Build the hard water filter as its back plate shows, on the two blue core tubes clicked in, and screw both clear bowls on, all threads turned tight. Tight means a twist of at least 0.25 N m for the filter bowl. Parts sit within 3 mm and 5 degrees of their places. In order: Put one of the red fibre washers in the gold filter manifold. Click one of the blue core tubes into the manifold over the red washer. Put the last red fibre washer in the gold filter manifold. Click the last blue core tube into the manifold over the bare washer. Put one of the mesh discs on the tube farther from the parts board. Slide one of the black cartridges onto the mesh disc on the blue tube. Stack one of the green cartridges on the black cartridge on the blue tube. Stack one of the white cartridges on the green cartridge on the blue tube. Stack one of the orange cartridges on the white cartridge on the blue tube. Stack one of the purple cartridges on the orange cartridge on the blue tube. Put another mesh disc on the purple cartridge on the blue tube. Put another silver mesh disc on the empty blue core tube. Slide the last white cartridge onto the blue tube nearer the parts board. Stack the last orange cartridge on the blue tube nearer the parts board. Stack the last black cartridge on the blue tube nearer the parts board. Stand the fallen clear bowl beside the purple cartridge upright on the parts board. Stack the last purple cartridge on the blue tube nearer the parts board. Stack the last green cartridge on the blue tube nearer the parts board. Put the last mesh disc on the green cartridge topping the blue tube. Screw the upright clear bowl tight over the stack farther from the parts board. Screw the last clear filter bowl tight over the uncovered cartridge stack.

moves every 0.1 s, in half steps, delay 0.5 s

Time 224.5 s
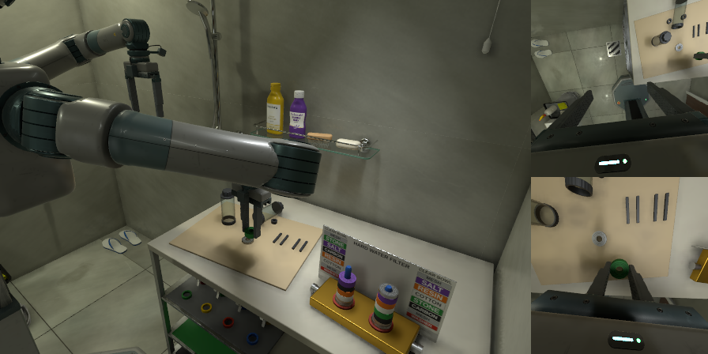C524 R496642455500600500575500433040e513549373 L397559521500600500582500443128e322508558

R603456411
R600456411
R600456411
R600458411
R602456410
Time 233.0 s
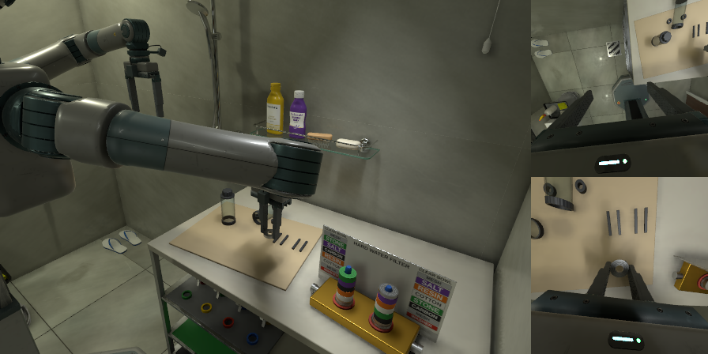C524 R510642454500600501574501433040e513549373 L397559521500600500582500443128e322508558

R587452402
R587452402
R585452403
R584452402
R582456403
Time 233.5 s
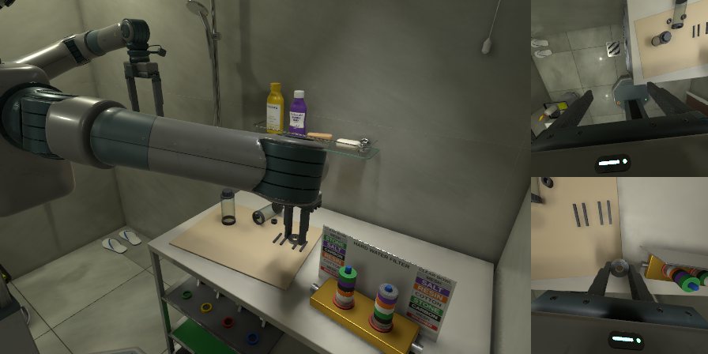C524 R529633434500600500575500433040e509542354 L397559521500600500582500443128e322508558

R576476411
R564498425
R543520449
R524532470
R508526488
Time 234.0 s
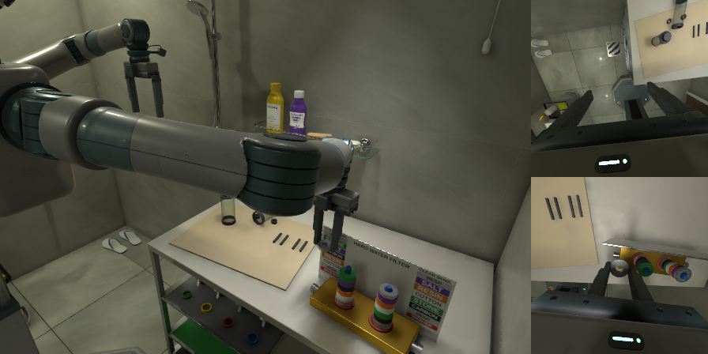C524 R547623414500600500575500433040e505538342 L397559521500600500582500443128e322508558

R502514496
hold
hold
hold
R497510500
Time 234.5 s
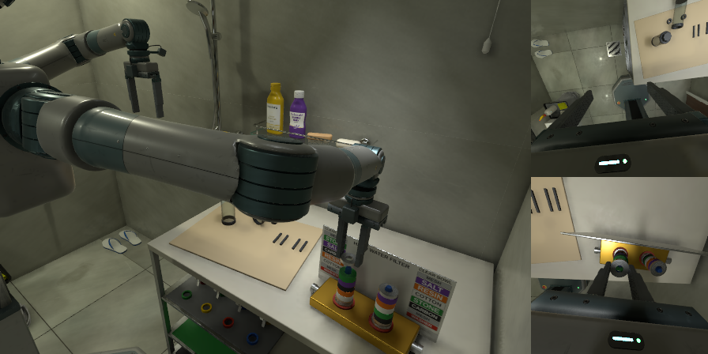C524 R556627404500600500575500433040e504538339 L397559521500600500582500443128e322508558

R496524501
R496536501
R497536500500500500515
R496526498
hold
hold
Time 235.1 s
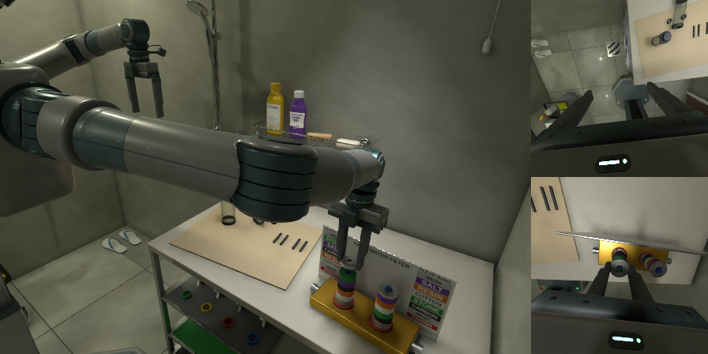C524 R557628404500600500575500433040e504539340 L397559521500600500582500443128e322508558

hold
hold
hold
R497472500
R493446507500498500500
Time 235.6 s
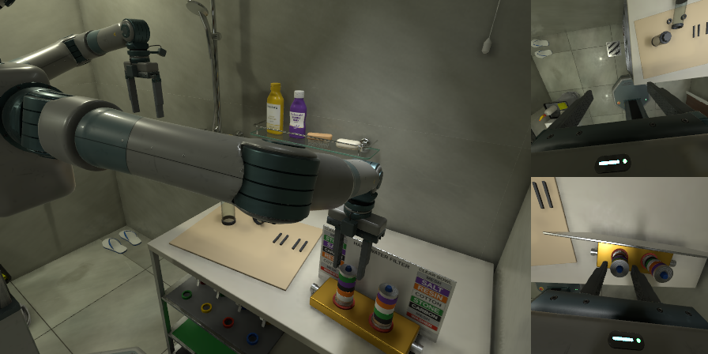C524 R556634404500600500575500433055e505540341 L397559521500600500582500443128e322508558

R476418527500494500500
R454408551500490500500
R432422577500486500500e512488519
R418444597500482500500e516494536
R408462608500480500500e523496550
R404470612500480500500
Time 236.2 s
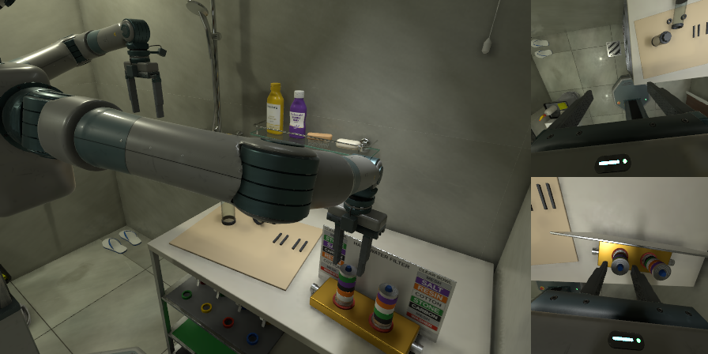C524 R555628405500600500575500434055e504539340 L397559521500600500582500443128e322508558

R404474612500480500500
R401476612500478500500
R401478612501478501500
R400480613501478501500e527502597
R401484614501478501500
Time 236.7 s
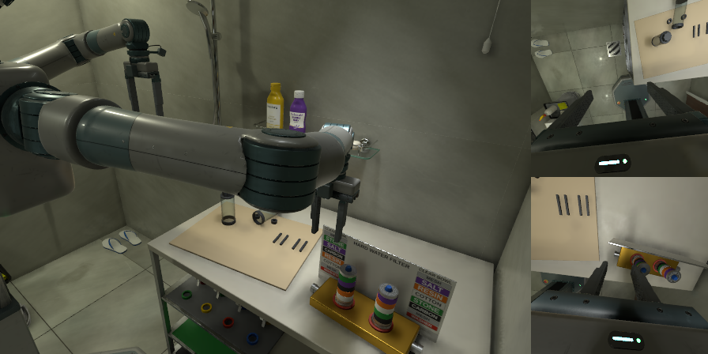C524 R540617424501600500583500444055e507537346 L397559521500600500582500443128e322508558

R401488614500478500500
R402492613500480500500
R401496614500480500500
R400500613501478501500e506508631
R400502613501478501500e500510633
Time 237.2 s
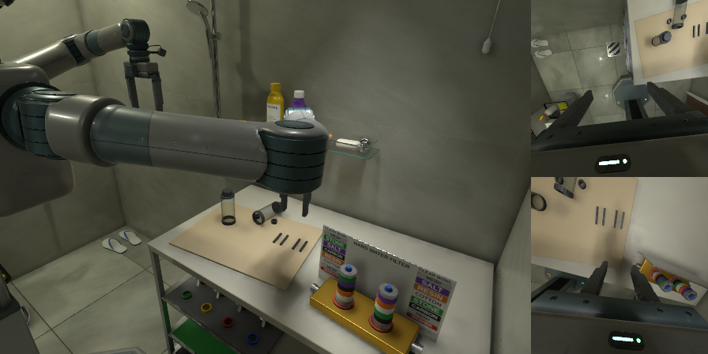C524 R520613447501600500590500457055e512538363 L397559521500600500582500443128e322508558

R401506612500478500500e495508633
R402510613500478500500e487512637
R402512613500480500500e479514642
R402514613501480501500e472516637
R402516613501478501500e463520637
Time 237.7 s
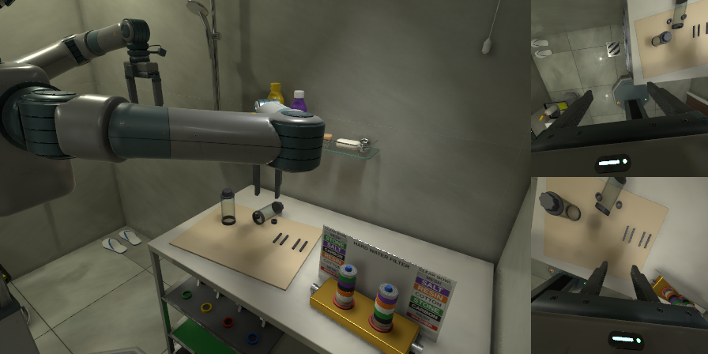C524 R502612469500600500595500470055e514540382 L397559521500600500582500443128e322508558

R403520610503478500500e458518631
R409532602501480499500
R421546589501484499500
R445552562500488500500
R470548535
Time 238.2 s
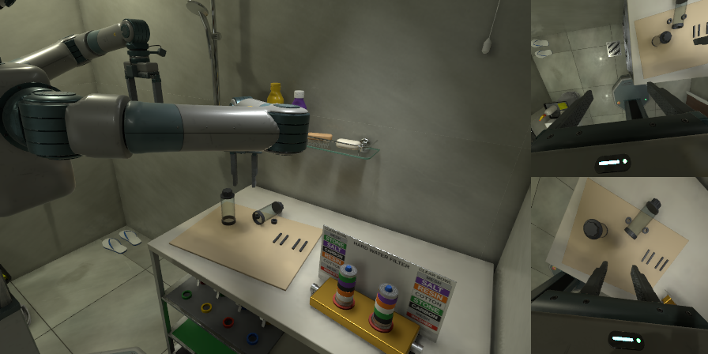C524 R483615492500600499599500484055e512541410 L397560521500600500582500443128e322508558

R487534512
R496518501
R499508499503500500500
R499502499
hold
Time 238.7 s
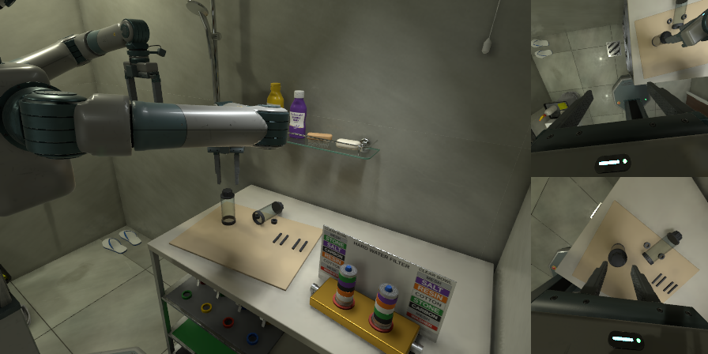C524 R467623511500600499600500497055e503546433 L397560521500600500582500443128e322508558

hold
hold
R499506499500506500500
R499514499500510500500
R497526500500518500500
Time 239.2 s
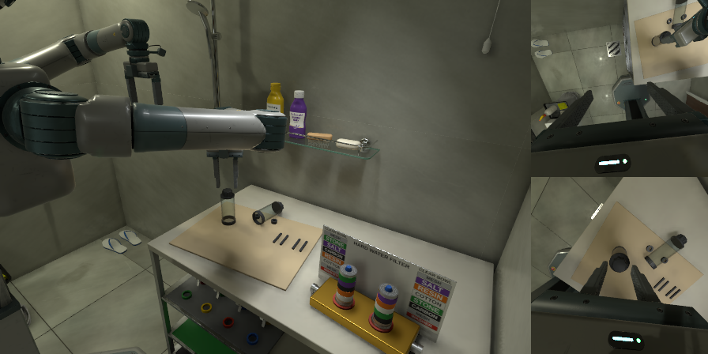C524 R466627512500600500600500497055e501549435 L397559521500600500582500443128e322508558

R497530500500522500500
R497528500500520500500
R499522499500516500500
R499512499
hold
R499500499
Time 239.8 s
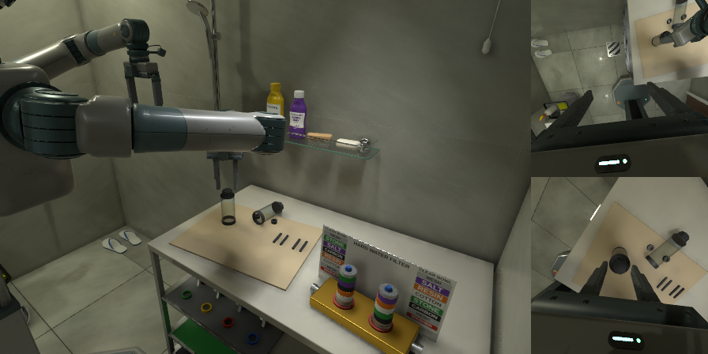C524 R466630512500600500600500491055e501551435 L397559521500600500582500443128e322508558

R499500499501500499460
R499498499501500499460
R497498497500500500460
R499498499500500500490
R499498499500500500490
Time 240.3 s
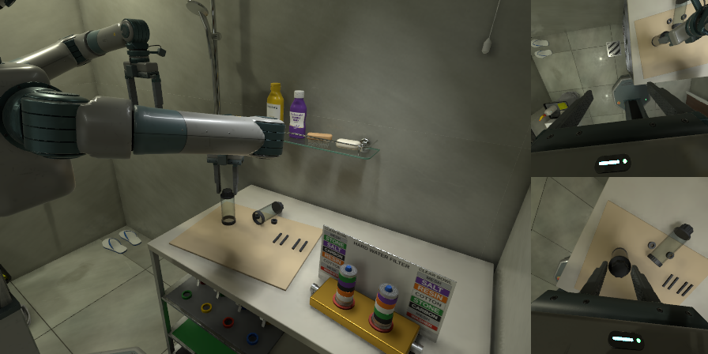C524 R466633512500600500598500482055e501554435 L397559521500600500582500443128e322508558

R499498499500500500490
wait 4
R499474496
R505450490500496500500
R520424469500488500500e521452473
R540414443500478500500
R559424416500468500500
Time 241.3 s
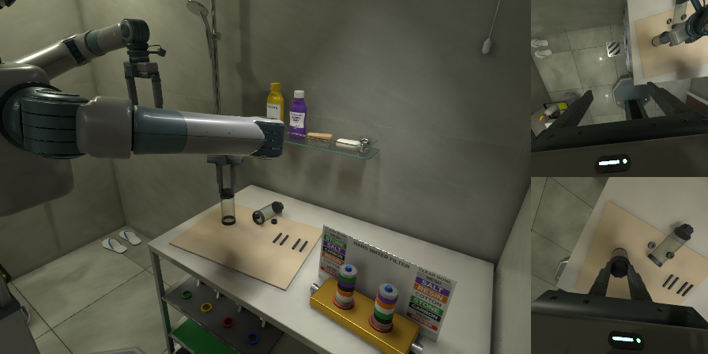C524 R466634512500600500598500482036e501554435 L397559521500600500582500443128e322508558

R573442398500462500500
R579458387499458499500
R582466385499458499500
R582466385497456500500
R581466386499456501500e522474377
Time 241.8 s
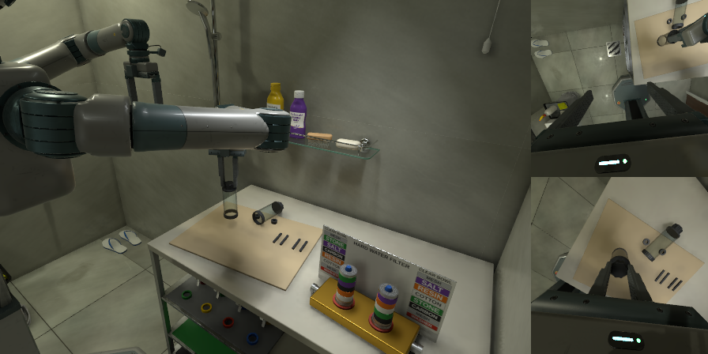C524 R471621505500600500600500492036e506546427 L397559521500600500582500443128e322507558

R581466386499456501500e516474371
R582466385500456500500e508478376
R582466385499456499500e502482375
R582466385499456499500e496480381
R581466386499456499500
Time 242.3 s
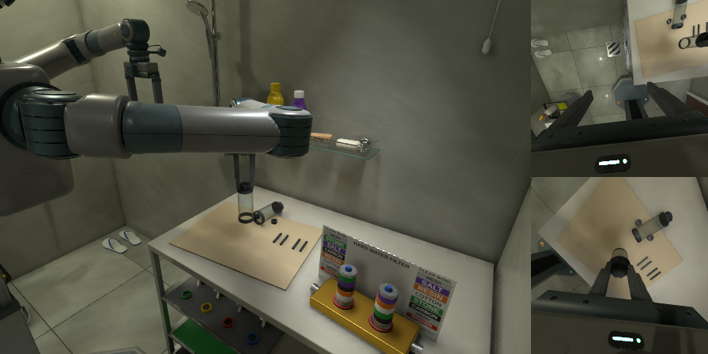C524 R488613482500600500597500523036e513541400 L397559521500600500582500443128e322508558

R581466386500456500500
R581464386500456500500
R581466386500456500500
R581466386499456499500
R581466386499456499500
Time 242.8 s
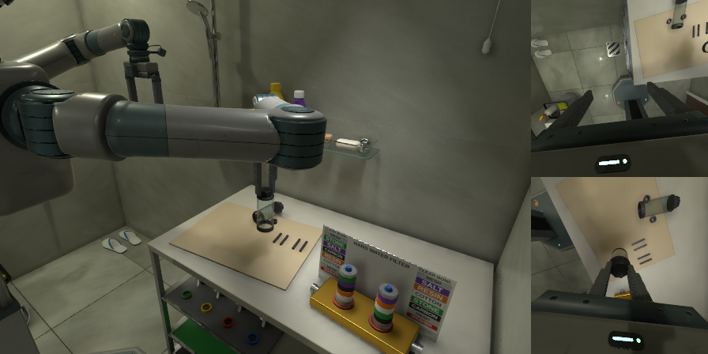C524 R504608461500600500587500549036e514537379 L397560521500600500582500443128e322507558

R581466386499456499500
R581466386499454499500
R581466386499454499500
R581466386499456499500
R581466386499456499500
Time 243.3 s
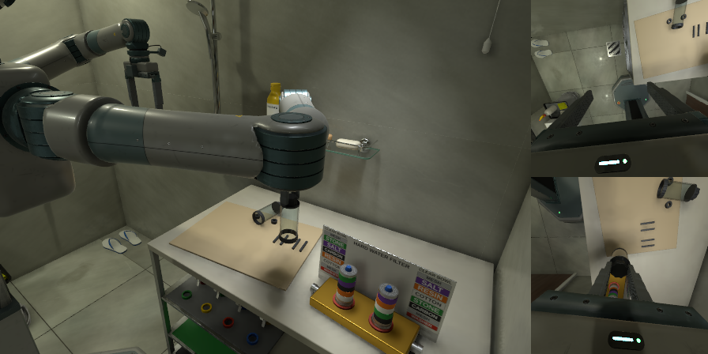C524 R523600435500600500566500576036e509534351 L397559521500600500582500443128e322508558

R581466386500456500500
R581464386501456499500
R579468387500456497500
R573486395500460497500
R562506410499464499500
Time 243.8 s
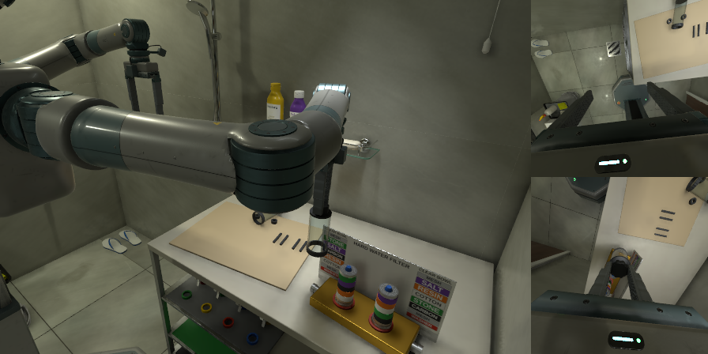C524 R539595414500600500541500591036e504534338 L397559521500600500582500443128e322508558

R542524439499476499500
R523532466499486499500
R506526486
R500516494
hold
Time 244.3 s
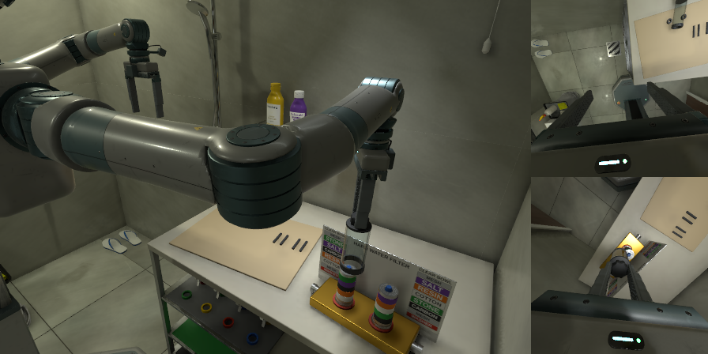C524 R557590390499600501510500599036e498533329 L397559521500600500582500443128e322508558

hold
hold
hold
hold
hold
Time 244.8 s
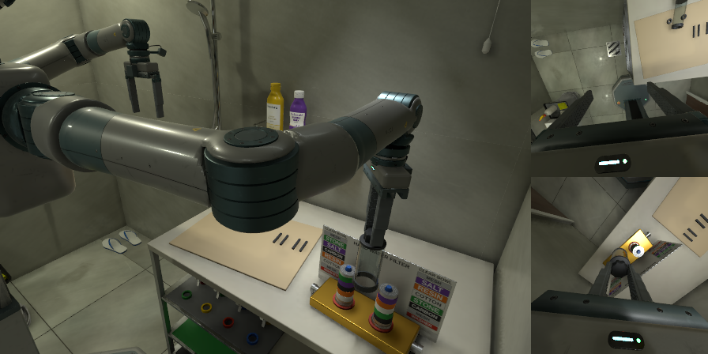C524 R560595386500600500504500600036e497533328 L397559521500600500582500443128e322508558

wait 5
R496496501
hold
hold
hold
R514496501
R534496502
R555496502
R566498503
R564498502
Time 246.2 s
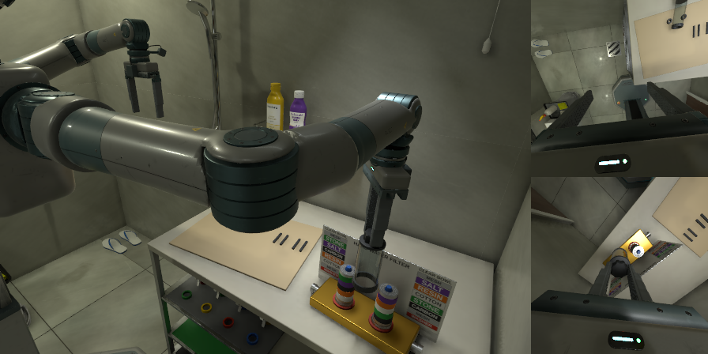C524 R560595386500600500504500600036e498533328 L397559521500600500582500443128e322508558

R551498503e524496548
R530510500
R513522499
R501536499
R499542499
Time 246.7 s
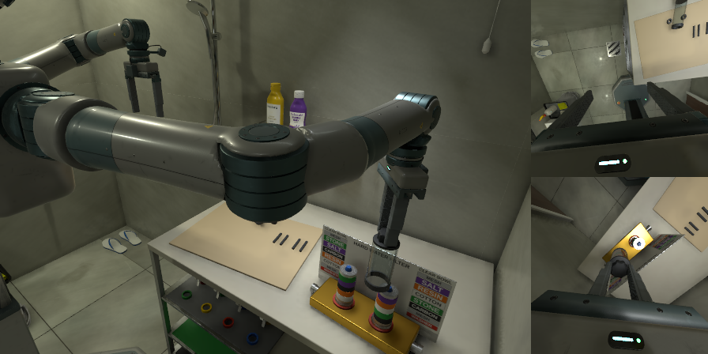C524 R571595386499600500504500600036e502534336 L397560521500600500582500443128e322508558

R497544500
R497542500
R497528500
hold
hold
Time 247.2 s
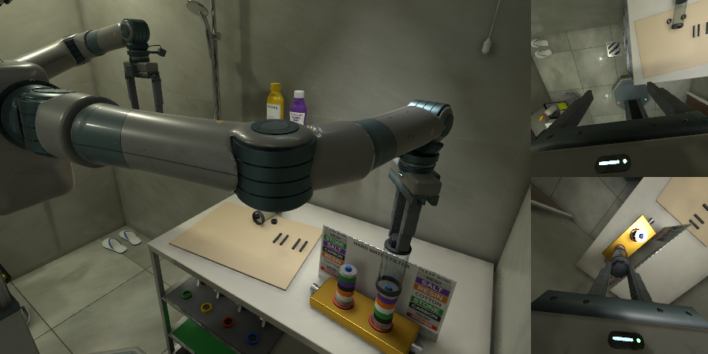C524 R575600387500600500504500600036e504534339 L397559521500600500582500443128e322507558

hold
hold
R497514500
R497532500
R497542500
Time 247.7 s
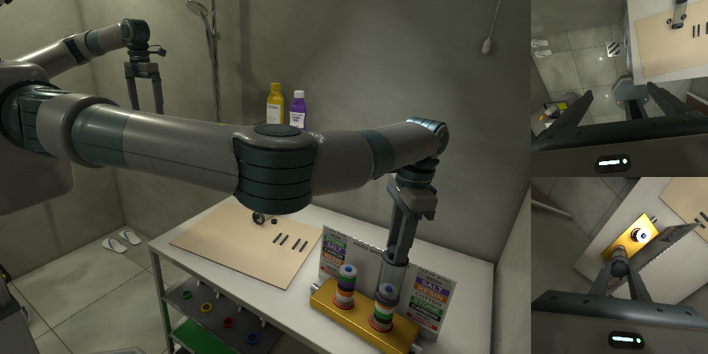C524 R575607387500600500504500600036e504535339 L397559521500600500582500443128e322507558

R496540498
R496526498
hold
hold
hold
hold
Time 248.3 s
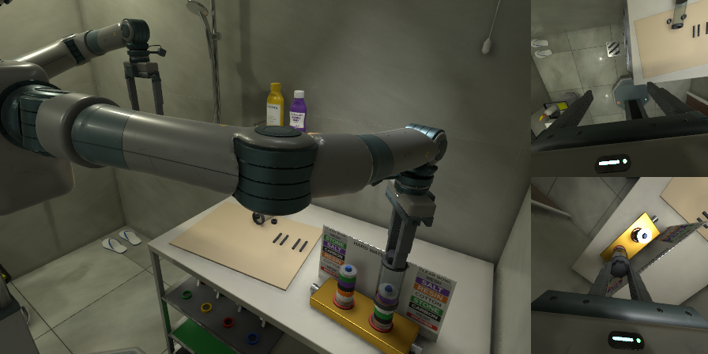C524 R575611387500600500504500600036e504536340 L397559521500600500582500443128e322507558

R497512500
R497526500
R497540500
R497544500
R497538500
R497530500
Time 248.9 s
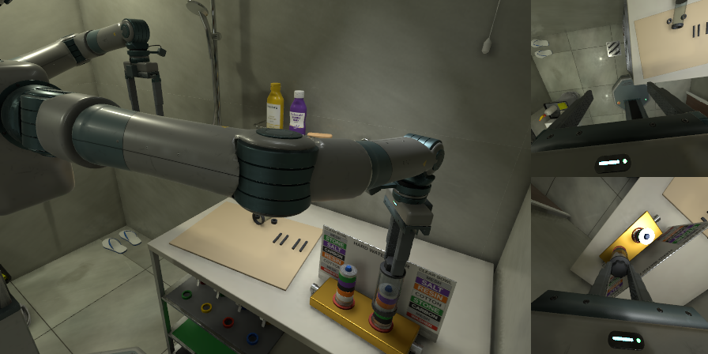C524 R575615386500600500504500600036e504536340 L397559521500600500582500443128e322507558

R496516498
hold
hold
hold
hold
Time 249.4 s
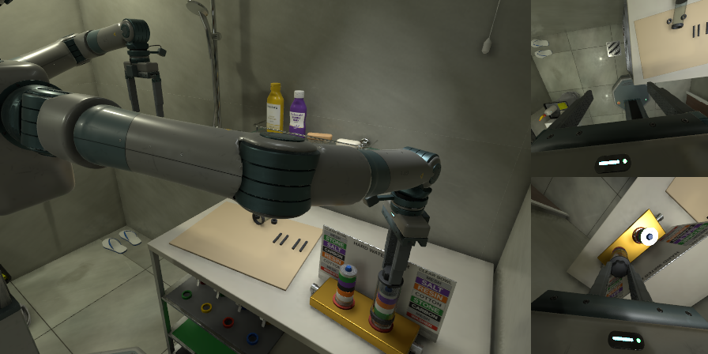C524 R575623387500600500504500600036e505538341 L397559521500600500582500443128e322507558

R499504499500526500500
R497504500500554500500
R496504498500588500500
R497500500500614500500
R496498501500630500500
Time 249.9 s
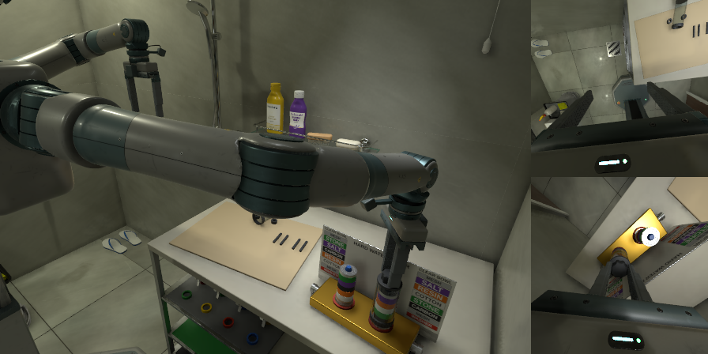C524 R575624387500600500504500600036e505538341 L397559521500600500582500443128e322507558

R496498501500636500500
R496498501500638500500
R494498500500638500500
R494498500500638500500e505494506
R494498500500638500500
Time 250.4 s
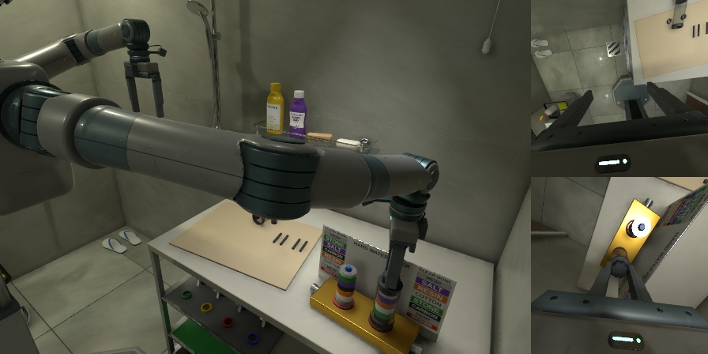C524 R575625387500600500543500590036e505539341 L397559521500600500582500443128e322507558

R494498500500640500500
R494498500500640500500
R494498500500640500500
R493498498500638500500
R492498499500638500500
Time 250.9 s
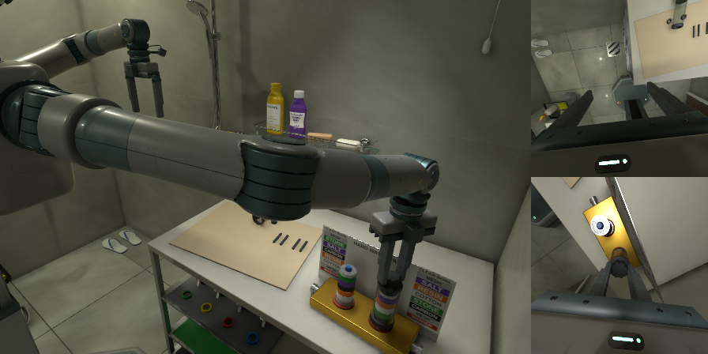C524 R576625387500600500600500506036e505538342 L397560521500600500582500443128e322507558

R492498499500638500500
R492498499500638500500
R493498501500638500500
R491498502500640500500
R491498502500640500500
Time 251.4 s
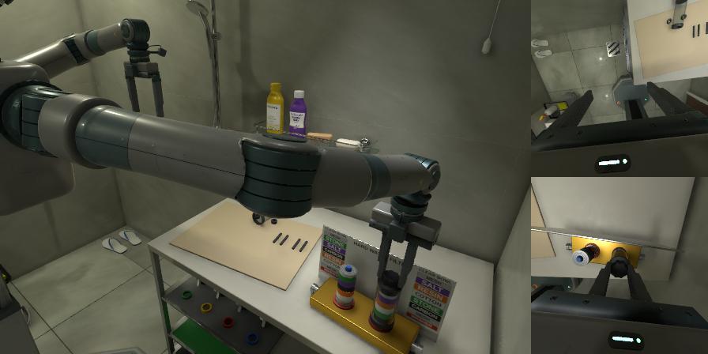C524 R576625387500600500560500420036e505538342 L397559521500600500582500443128e322507558

R491498502500638500500
R491498502500638500500
R493498504500638500500e505498509
R493498504500638500500e505496509
R493498504500638500500
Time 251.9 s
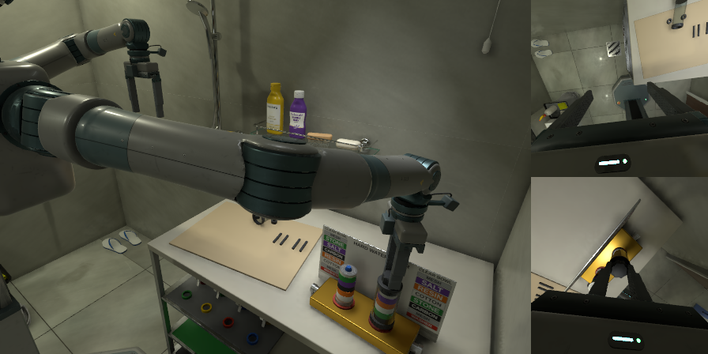C524 R576625386500600500467500406036e505539342 L397559521500600500582500443128e322507558

R493498504500636500500
R494498505500622500500
R494498505500600500500
R496498504500566500500
hold
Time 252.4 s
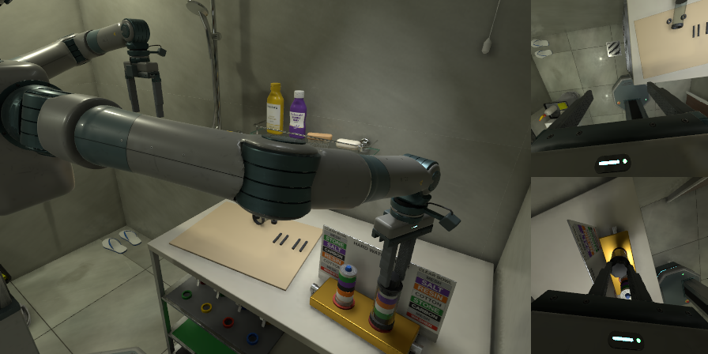C524 R576625386500600500406500466036e505538342 L397559521500600500582500443128e322507558

hold
hold
hold
hold
R496496501
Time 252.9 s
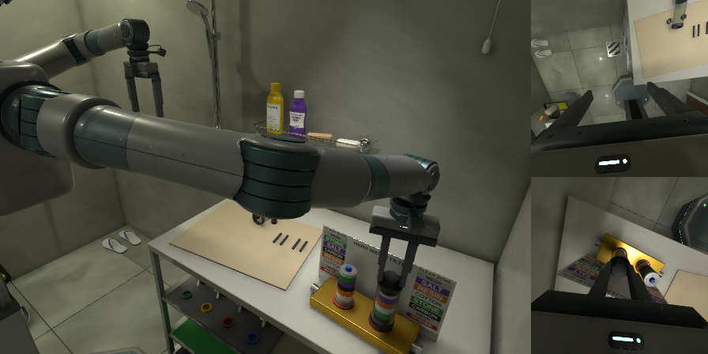C524 R576625386500600500411500545036e505538342 L397559521500600500582500443128e322507558

R496496501500500500526
R494494500
hold
hold
R497496497500494500500
R499496499500468500500
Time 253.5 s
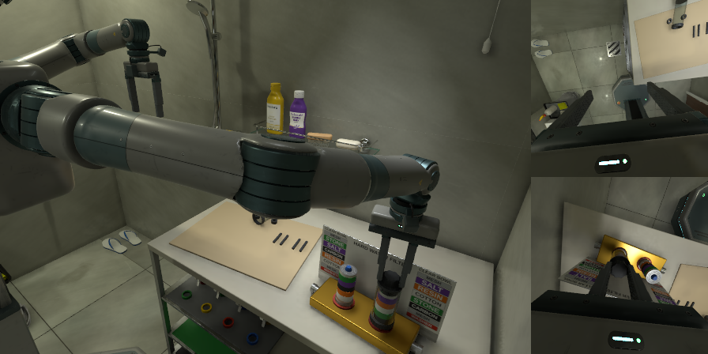C524 R576625386500600500412500548036e505538342 L397559521500600500582500443128e322507558

R497498500500434500500
R497498500500400500500
R497498500500376500500
R497496500500364500500
R497496500500358500500
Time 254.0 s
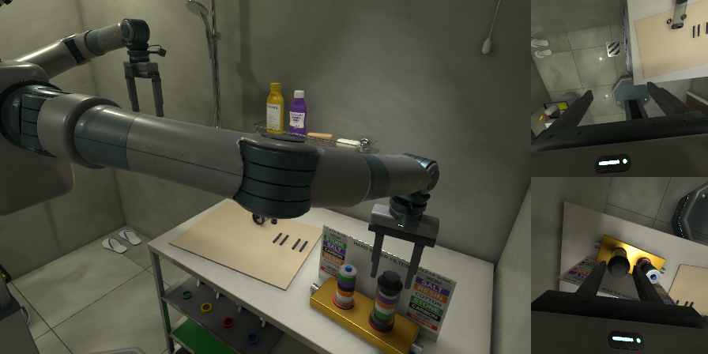C524 R575625386500600500412500547062e505538341 L397559521500600500582500443128e322507558

R497496500500356500500
R497496500500356500500
R497496500500356500500e502498506
R497498500500356500500
R497496500500356500500
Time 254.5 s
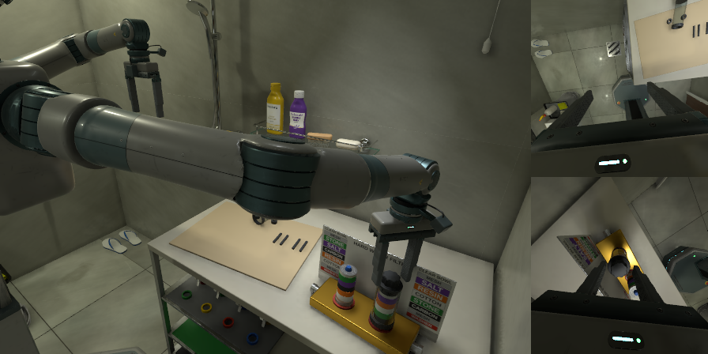C524 R576625386500600500404500473062e505539341 L397559521500600500582500443128e322507558

R496496501500356500500
R494496500500356500500
R497496500500356500500
R497496500500356500500
R497498500500356500500
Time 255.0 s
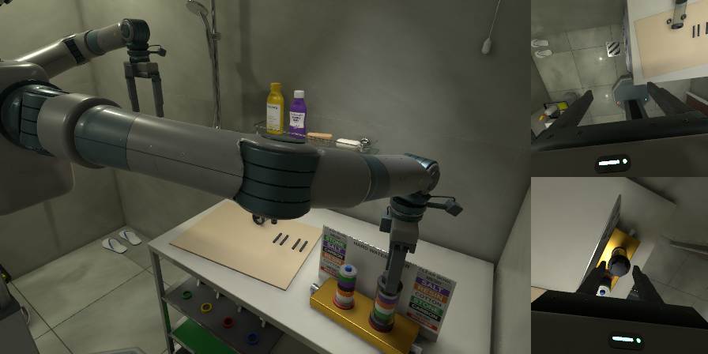C524 R576625386500600500473500404062e505539341 L397559521500600500582500443128e322507558

R497498500500356500500
R497496500501356499500e504498504
R497496500501356499500
R497496500501356499500
R496496498499356499500
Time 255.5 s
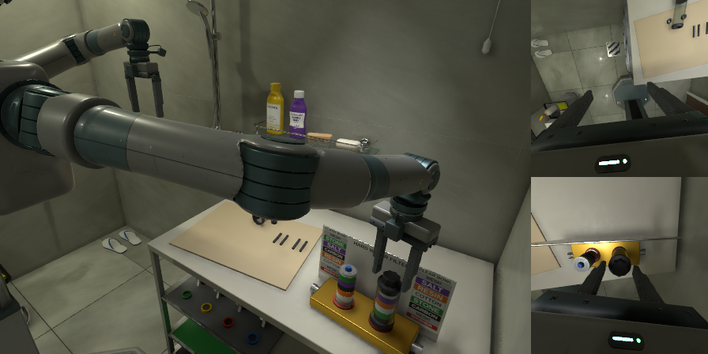C524 R575625386500600500568500427062e505539341 L397559521500600500582500443128e322507558

R496496498499356499500
R497496500499356499500
R497496500500356500500
R497498500500354500500
R497496500500358500500e502500506
